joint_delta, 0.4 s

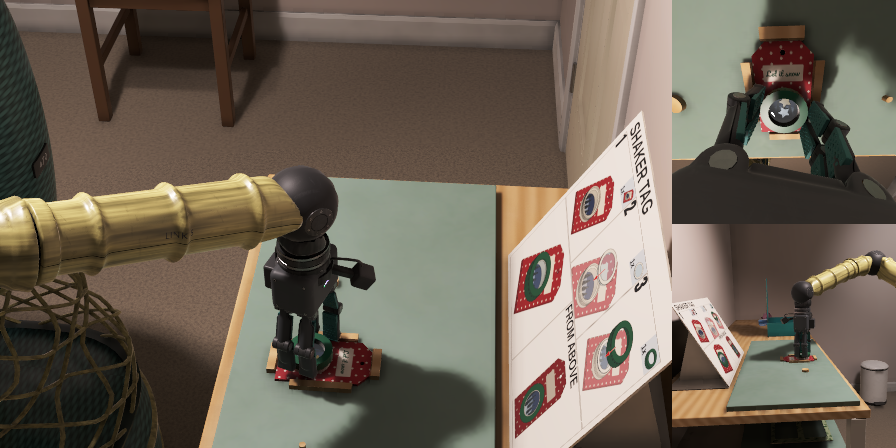R joints 140 52 38 110 -66 -73 -123, 683 -335 50, 0 0 -100, -27 -96 0, 58. Torso joints 416. Camera 896 -1305 1092, -13 75 -65, 99 15 -3

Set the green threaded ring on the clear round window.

R499499500500500501500515
